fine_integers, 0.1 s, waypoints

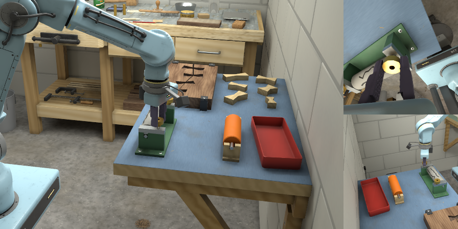R 508 110 96, 0 1 -100, -38 -93 0, 27. Camera 683 -867 571, -12 90 -42, 99 15 3
50800,10977,9598,-30778,6068,84,2684

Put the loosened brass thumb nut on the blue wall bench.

50798,10970,10198,-30763,6089,146,2
